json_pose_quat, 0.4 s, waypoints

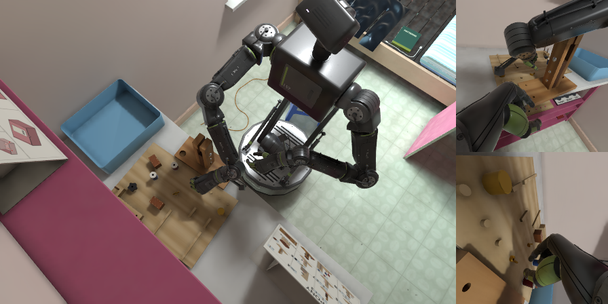R 586 -105 60, 5 -71 -71, 100 8 0, 7, tips 15 31 125, 16 62 126, 6 43 74, -10 40 66, -22 39 59. L 351 7 91, -5 -71 -70, -100 8 0, 15, tips 15 -25 124, 16 -68 125, 7 -43 74, -10 -40 66, -21 -39 59. Base. Camera 743 207 1261, -27 -24 -93, -67 74 1
{"right": {"position": [0.586, -0.105, 0.060], "rotation": [0.279, 0.627, 0.678, -0.262], "gripper": 0.007, "thumb": [0.015, 0.031, 0.125], "index": [0.016, 0.062, 0.126], "middle": [0.006, 0.043, 0.074], "ring": [-0.010, 0.040, 0.066], "little": [-0.022, 0.039, 0.059]}, "left": {"position": [0.351, 0.007, 0.091], "rotation": [0.282, 0.627, -0.677, 0.262], "gripper": 0.015, "thumb": [0.015, -0.025, 0.124], "index": [0.016, -0.068, 0.125], "middle": [0.007, -0.043, 0.074], "ring": [-0.010, -0.040, 0.066], "little": [-0.021, -0.039, 0.059]}, "base": [0.000, 0.000, 0.000]}

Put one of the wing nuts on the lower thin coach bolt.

{"right": {"position": [0.583, -0.104, 0.024], "rotation": [0.288, 0.611, 0.693, -0.252], "gripper": 0.005, "index": [0.015, 0.062, 0.126], "middle": [0.007, 0.043, 0.075], "little": [-0.021, 0.040, 0.059]}, "left": {"position": [0.350, 0.007, 0.091], "index": [0.015, -0.067, 0.125], "little": [-0.022, -0.039, 0.058]}}
